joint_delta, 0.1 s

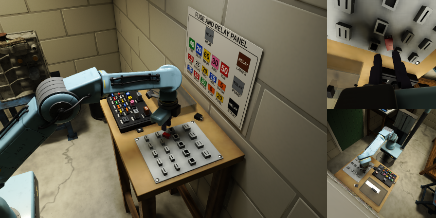R joints -2 46 2 56 -29 94 31, 701 36 905, 0 0 -100, -83 -56 0, 19. Torso joints 353. Base. Camera 425 -567 1509, 31 71 -63, 92 -40 0

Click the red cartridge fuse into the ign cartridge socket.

R499502498498498503502500 B500500500
